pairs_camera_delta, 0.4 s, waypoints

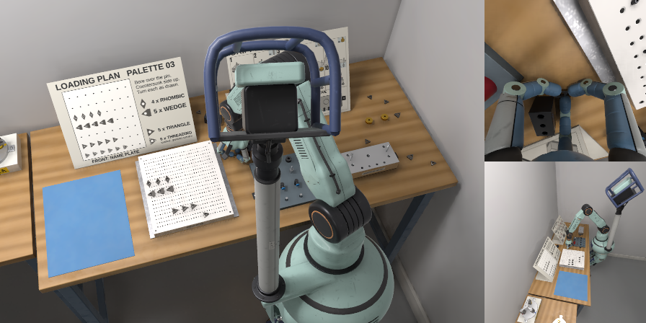R -21 -21 1717, -1 56 83, -63 -64 43, 12, tips 0 -15 132, 12 7 132, -12 7 132. Base. Camera 1409, -1 -56 -83

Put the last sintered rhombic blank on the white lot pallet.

position x=+0 y=-1 z=-3 rotation rx=-0.1 ry=+0.0 rz=-0.1 grip=-12 thumb thumb_x=+0 thumb_y=+2 thumb_z=-1 index index_x=-3 index_y=-3 index_z=-2 middle middle_x=+4 middle_y=-3 middle_z=-2 | base forward=+0 left=+0 turn_left=+0.0
